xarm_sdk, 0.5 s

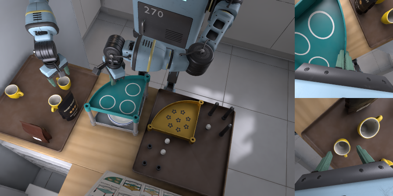R 477 -365 971, -1 0 -100, 96 -27 -1, 76. L 441 -100 1055, 11 -7 -99, -62 -78 -2, 3. Base. Camera 912 201 1931, -46 -13 -88, -37 93 5
right.set_servo_cartesian([476.8, -365.5, 970.8, -179.7, -0.1, 74.2])
right.set_gripper_position(590)
left.set_servo_cartesian([440.9, -100.1, 1055.1, -179.0, -7.6, -38.5])
left.set_gripper_position(26)
base.move(0.0, 0.0, 0.0)

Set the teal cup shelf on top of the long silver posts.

right.set_servo_cartesian([476.7, -365.4, 970.9, -179.7, -0.1, 74.2])
left.set_servo_cartesian([440.8, -100.0, 1052.3, -179.1, -7.6, -38.5])
left.set_gripper_position(157)
base.move(-0.1, -0.1, 0.0)
